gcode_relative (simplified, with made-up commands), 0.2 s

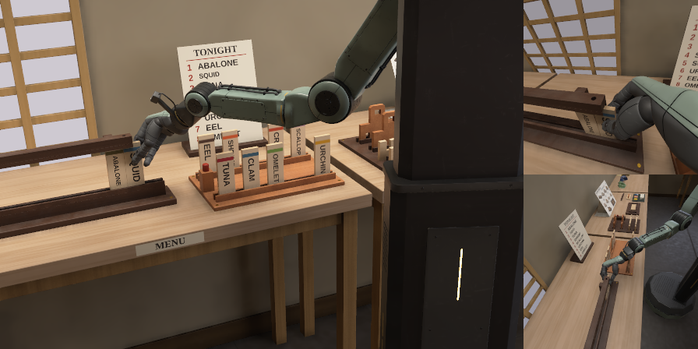R 385 698 124, -20 60 -77, 95 31 0, 4, tips 20 44 149, 28 65 150, 6 67 150, -16 59 145. Camera -1300 333 757, 92 2 -38, 1 -100 -4

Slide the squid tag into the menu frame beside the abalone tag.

G91 G1 X-2.5 Y6.3 Z0.9 A0.0 B0.0 C0.0 S0.0
